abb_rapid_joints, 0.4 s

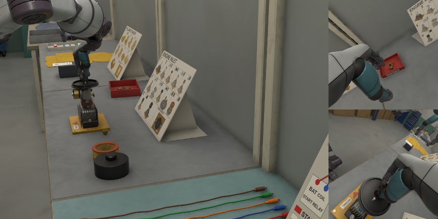R joints 153 43 -124 112 -37 51 118, 592 -64 201, -2 -2 -100, -27 96 -1, 4, tips 22 41 152, 24 75 154, 9 56 78. L joints 94 71 -36 127 73 -93 44, 614 336 306, 0 0 -100, -100 5 0, 80, tips 21 -8 153, 34 -108 155, 9 -108 154. Torso joints 384. Base. Camera 382 -1827 628, 28 91 -31, 95 -31 -3
T_ROB_R: MoveAbsJ [153.3,42.8,-123.6,112.4,-37.5,51.5,118.1], vmax, fine, tool0;
T_ROB_R: g_MoveTo 3.7;
T_ROB_R: Set_thumb [22.0,41.2,152.3];
T_ROB_R: Set_index [24.0,74.8,154.2];
T_ROB_R: Set_middle [8.9,55.8,78.2];
T_ROB_L: MoveAbsJ [94.4,71.5,-35.6,127.2,73.4,-92.9,44.0], vmax, fine, tool0;
T_ROB_L: g_MoveTo 79.6;
T_ROB_L: Set_thumb [21.1,-8.2,153.3];
T_ROB_L: Set_index [33.6,-108.2,154.5];
T_ROB_L: Set_middle [9.1,-108.3,154.4];
Set_torso [383.7];
Set_base [0.0,0.0,0.0];

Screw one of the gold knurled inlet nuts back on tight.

T_ROB_R: MoveAbsJ [167.7,41.3,-139.5,122.4,-46.2,27.4,150.0], vmax, fine, tool0;
T_ROB_R: g_MoveTo 5.9;
T_ROB_R: Set_thumb [22.8,39.5,152.7];
T_ROB_R: Set_index [24.0,75.8,154.2];
T_ROB_R: Set_middle [8.8,55.9,78.6];
T_ROB_L: MoveAbsJ [94.5,71.4,-35.6,127.2,73.3,-93.0,44.0], vmax, fine, tool0;
T_ROB_L: g_MoveTo 79.5;
T_ROB_L: Set_thumb [21.2,-7.9,153.3];
T_ROB_L: Set_index [34.1,-108.3,154.5];
T_ROB_L: Set_middle [9.1,-108.4,154.5];
Set_base [0.1,-0.2,0.0];
